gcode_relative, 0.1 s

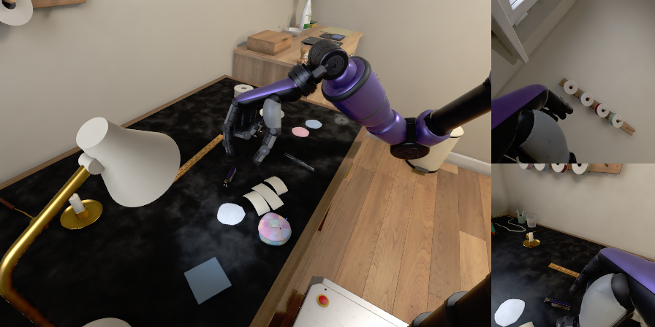R 651 -95 81, -6 46 -88, 99 17 2, 34, tips 26 40 218, 26 124 220, 11 76 130, -17 70 116, -37 68 105. L 756 536 257, 45 -89 -9, -83 -38 -41, 168, tips 26 18 216, 37 -182 218, 7 -183 219, -22 -184 213, -49 -181 180. Camera 340 431 542, 39 -67 -64, -84 -54 5

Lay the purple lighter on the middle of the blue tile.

T1 G91 G1 X3.9 Y7.2 Z-2.8 A0.0 B0.0 C0.0 S33.2
T1 M100 (thumb) -0.1 2.4 0.0
T1 M100 (index) 0.2 -2.4 0.0
